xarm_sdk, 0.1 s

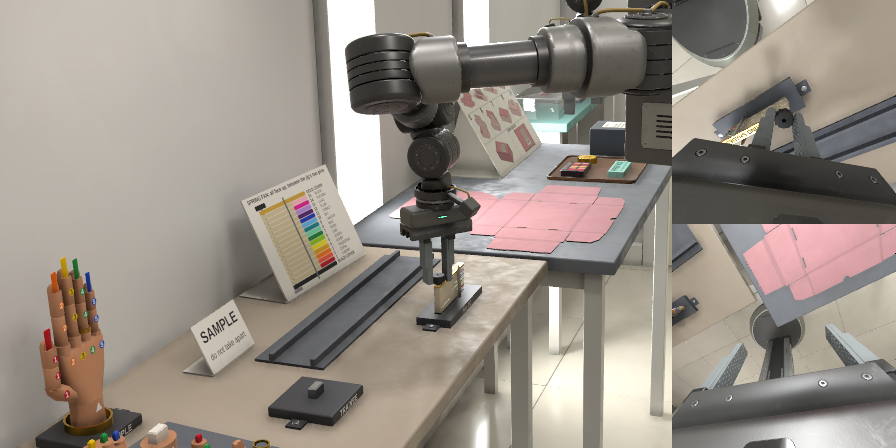R 355 -151 296, 0 0 -100, 0 -100 0, 110. L 394 320 82, 0 0 -100, 50 86 0, 25. Camera -532 1737 665, 60 -75 -28, -79 -61 -6
right.set_servo_cartesian([355.4, -150.6, 295.8, -179.9, 0.0, 0.0])
right.set_gripper_position(850)
left.set_servo_cartesian([393.7, 319.7, 81.8, 179.9, 0.0, 149.8])
left.set_gripper_position(193)

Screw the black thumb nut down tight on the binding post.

right.set_servo_cartesian([355.8, -150.7, 295.9, -179.9, 0.0, -0.1])
left.set_servo_cartesian([393.7, 319.8, 80.8, 180.0, 0.0, 117.8])
left.set_gripper_position(146)
